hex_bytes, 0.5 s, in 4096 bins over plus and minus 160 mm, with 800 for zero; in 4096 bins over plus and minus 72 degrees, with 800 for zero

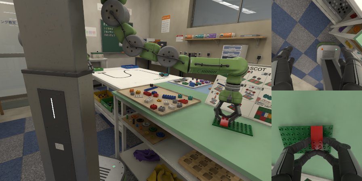R 453 339 640, 0 100 0, -82 0 57, 25, tips 18 -19 147, 18 21 146, -18 5 141, -18 -5 141. L -425 213 1182, 0 100 0, 96 0 -27, 126, tips 18 74 147, 18 -74 147, -18 -74 147, -18 74 147. Base. Camera 369, 0 30 95, 100 -1 0

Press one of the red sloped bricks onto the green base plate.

84D8328E57EE816800EBC8008008008008008008008008008008008008027F6803800800800000800800800800800800800800800800800800800800800
